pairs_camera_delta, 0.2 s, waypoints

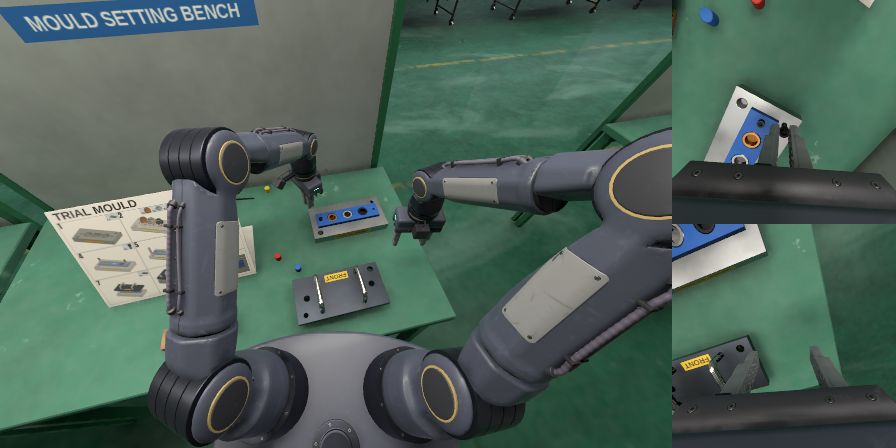R 199 45 680, 0 58 81, 100 0 0, 64. L -90 -72 812, 0 58 81, -62 -64 46, 11. Base. Head 0 54. Camera 731, 0 -58 -81

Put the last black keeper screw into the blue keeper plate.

R: position x=-1 y=+0 z=+0 rotation rx=-0.1 ry=+0.1 rz=+0.0 | L: position x=-1 y=+0 z=+0 grip=-11 | base forward=-6 left=+25 turn_left=-6.3 | head pan=-0.1 tilt=-0.2
